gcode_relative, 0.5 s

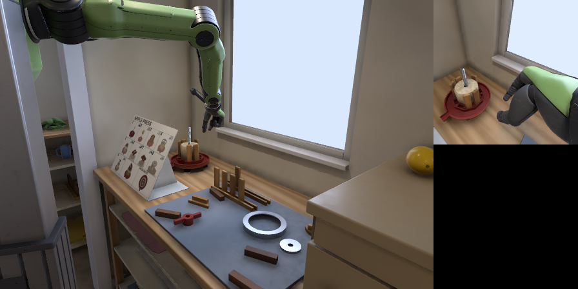R 426 -593 243, 32 28 -90, 67 -74 1, 13, tips 15 27 124, 15 67 126, 6 43 74, -10 41 66. Camera -752 -341 529, 93 -23 -28, -24 -97 0

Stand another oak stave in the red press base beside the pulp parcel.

G91 G1 X-40.5 Y-2.7 Z-35.8 A-2.5 B2.6 C-7.8 S13.5
